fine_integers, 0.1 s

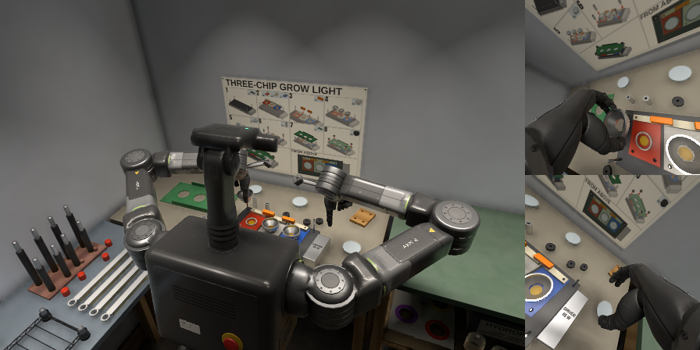R 483 -129 152, 0 0 -100, 100 -2 0, 67, tips 15 6 124, 24 87 126, 6 87 125, -10 40 66, -21 39 60. L 507 197 148, 1 0 -100, -88 -48 -1, 54, tips 15 -11 124, 24 -81 125, 6 -81 125, -10 -41 57, -22 -41 52. Base. Camera -409 -324 896, 76 37 -54, 39 -92 -7
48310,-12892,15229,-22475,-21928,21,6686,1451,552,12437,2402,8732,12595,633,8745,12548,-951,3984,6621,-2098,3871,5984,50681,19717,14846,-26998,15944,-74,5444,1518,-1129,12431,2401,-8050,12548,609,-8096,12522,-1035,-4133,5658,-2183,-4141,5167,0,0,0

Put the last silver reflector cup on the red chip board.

48305,-12944,15249,-22470,-21928,2,6700,1457,562,12440,2399,8751,12594,630,8764,12550,-953,3990,6621,-2077,3862,5988,48573,17117,11791,-27049,15996,50,3977,1574,-2273,12344,2364,-7359,12437,605,-7494,12417,-1039,-4233,5607,-2158,-4181,5118,-1,2,1
